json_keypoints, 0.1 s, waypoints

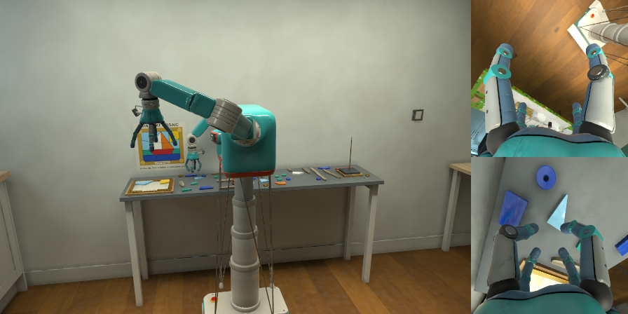R 252 -600 70, -1 0 -100, 23 97 -1, 49, tips 0 -31 123, 31 0 123, 0 31 124, -31 0 123. L 386 428 485, 0 0 -100, 0 -100 0, 126, tips 0 73 123, 73 0 123, 0 -73 123, -73 0 123. Base. Camera 253 1600 738, -13 -96 -26, -99 14 -2
{"right": {"points": [253.3, -599.2, 190.1, 243.7, -633.0, 70.3, 259.7, -566.1, 69.9], "thumb": [0.0, -31.2, 123.0], "index": [31.2, 0.0, 123.2], "middle": [0.0, 30.9, 123.6], "ring": [-30.8, 0.0, 123.3]}, "left": {"points": [385.9, 428.5, 605.5, 386.0, 355.3, 485.5, 385.9, 501.4, 485.4], "thumb": [0.0, 72.7, 123.1], "index": [72.8, 0.0, 123.1], "middle": [0.0, -72.8, 123.1], "ring": [-72.8, 0.0, 123.1]}, "base": [0.0, 0.0, 0.000]}

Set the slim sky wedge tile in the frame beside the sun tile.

{"right": {"points": [253.3, -599.3, 189.9, 243.5, -633.3, 70.2, 259.4, -566.3, 69.7], "thumb": [0.0, -30.3, 123.0], "index": [30.5, 0.0, 123.0], "middle": [0.0, 30.5, 123.7], "ring": [-30.9, 0.0, 123.2]}, "left": {"points": [385.9, 428.4, 605.9, 385.8, 355.3, 486.0, 385.8, 501.4, 485.8]}, "base": [-19.4, -0.1, -0.003]}
